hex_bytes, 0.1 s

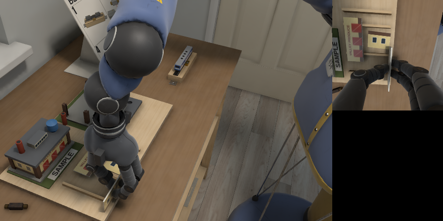R -78 619 436, 0 100 0, 93 0 -37, 0, tips 0 -6 176, 15 14 178, -15 15 178. Camera 667, 4 67 74, 100 -6 0

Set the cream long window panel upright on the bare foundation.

800800800800800800FFF800800800800800800800800800
